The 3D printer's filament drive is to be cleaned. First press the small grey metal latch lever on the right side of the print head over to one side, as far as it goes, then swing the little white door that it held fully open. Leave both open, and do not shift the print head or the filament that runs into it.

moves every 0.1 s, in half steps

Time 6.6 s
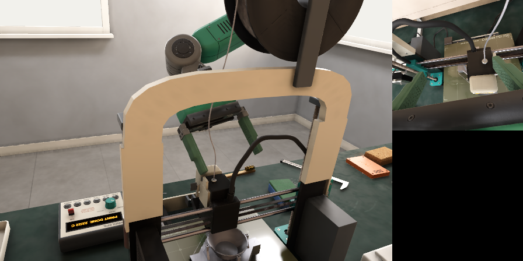C524 R521571371544566439414512451110e560495451

R510508495
R505508493
R501506494
R495502492
R489500491e483496496
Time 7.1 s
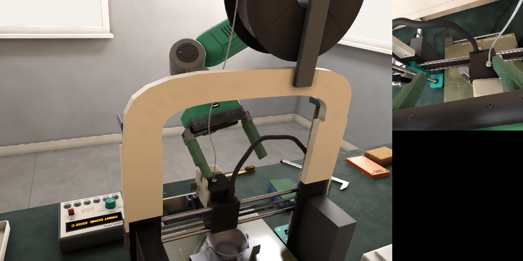C524 R522572369544566439414512451110e560496451

R480502486
R474504483
R472510483
R472516485
R475522489
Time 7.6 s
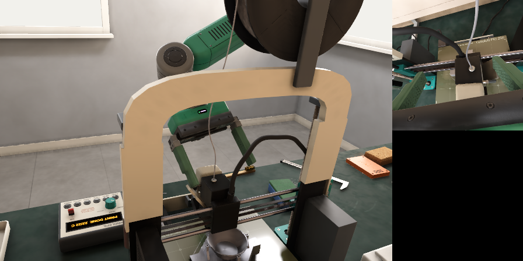C524 R516574365544566439414512451110e551499450

R479524492
R487520495
R492516499
R498510498
R500506500
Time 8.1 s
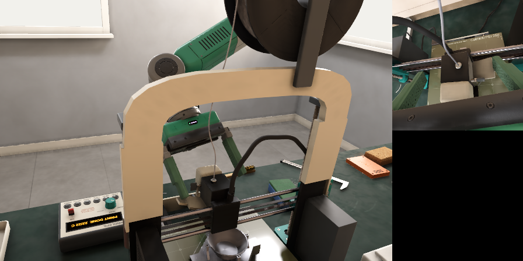C524 R513579364544566439414512451110e546502450

hold
R500504500
hold
hold
R498496504
R497486508e502484496
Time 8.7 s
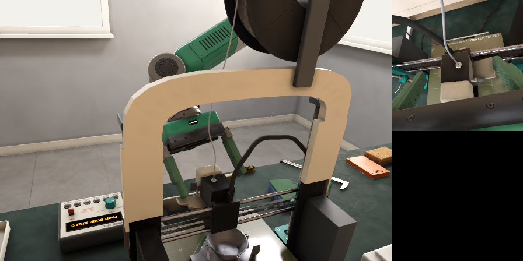C524 R512579364543566438414511451110e547502450

R492472521
R490458533
R483452548
R474448557e517464494
R470454558
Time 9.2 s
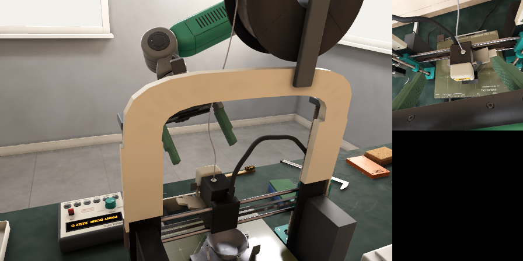C524 R508568374543566438413511451110e552494449

R469464552
R476480539
R485490526
R493496513
hold
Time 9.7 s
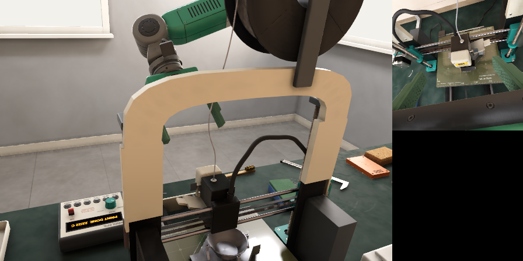C524 R503563383544566439414511451110e552492449

hold
hold
hold
hold
hold
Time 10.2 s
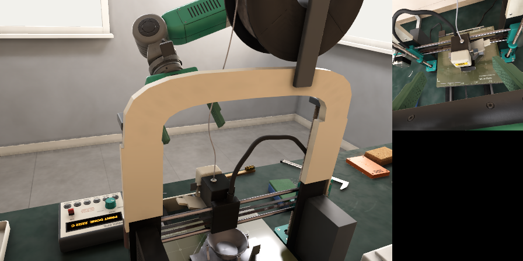C524 R503563383544566439414512451110e552492449

hold
hold
hold
hold
hold
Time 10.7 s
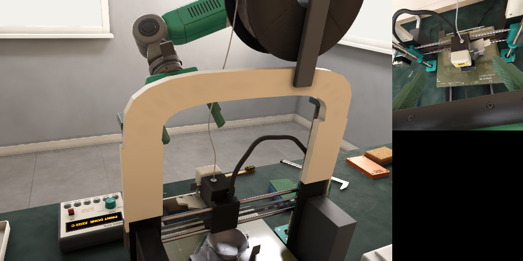C524 R503563383544566439414512451110e552492449

done
